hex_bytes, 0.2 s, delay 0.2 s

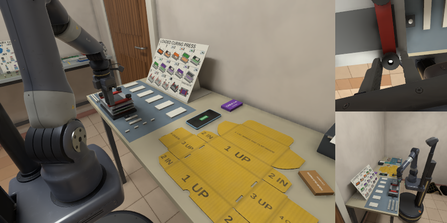R -295 359 727, 0 100 0, 72 0 -69, 33. Base. Camera 445, -4 51 86, 100 7 0

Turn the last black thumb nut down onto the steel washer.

8008008007FD7FA75CC2D800800800
